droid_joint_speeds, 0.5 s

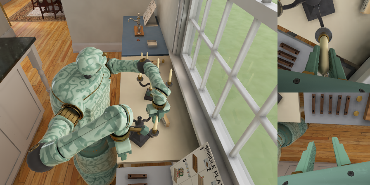R joints 154 57 -111 92 -123 151 -62, 433 -359 392, 0 0 -100, 58 -82 0, 34. L joints 120 -6 -91 59 -113 123 -31, 511 -65 264, -4 1 -100, 82 58 -2, 18. Torso joints 265. Base. Camera 592 -674 1023, -21 71 -68, 96 29 0

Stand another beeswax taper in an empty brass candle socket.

[0.00, 0.00, 0.00, 0.00, 0.00, 0.00, 0.00, 0.69, -0.03, -0.05, -0.05, -0.09, 0.02, 0.03, -0.07, 0.87, 0.000, 0.000, 0.000, 0.000]
